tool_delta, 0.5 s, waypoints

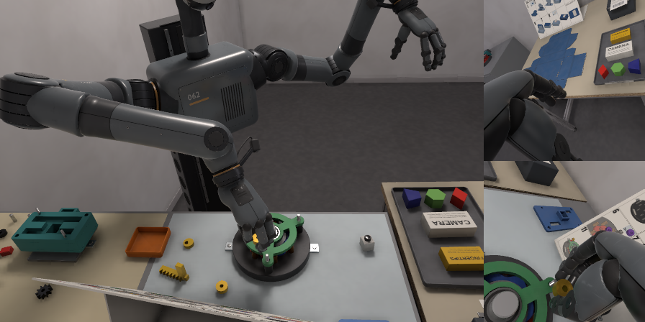R -30 554 485, 1 100 0, 49 -1 -87, 20, tips 17 29 124, 25 65 125, 6 66 124, -14 42 57. L 437 382 934, 0 100 0, -52 0 85, 96, tips 17 13 122, 29 -106 123, 6 -107 125, -18 -107 121. Base. Camera 663, -7 58 81, 99 12 0

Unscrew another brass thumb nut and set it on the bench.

R492392502501500615485t501506499i500496499m500496498r500499500 L500500500 B500500500
